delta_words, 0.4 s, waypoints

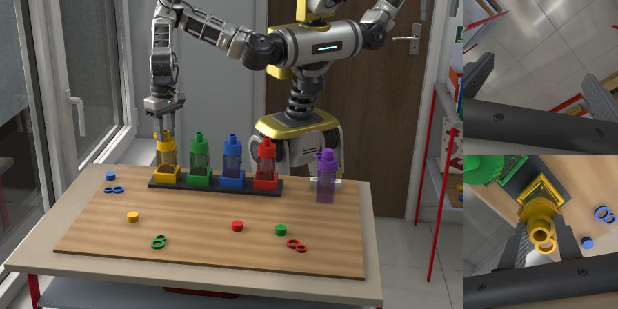R -190 683 1620, 1 100 -1, -62 0 -79, 32. L 640 392 1885, 0 100 0, 88 0 48, 110. Base. Camera 847, 0 42 91, 100 0 0

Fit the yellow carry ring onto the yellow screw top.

R open 12 B500500500
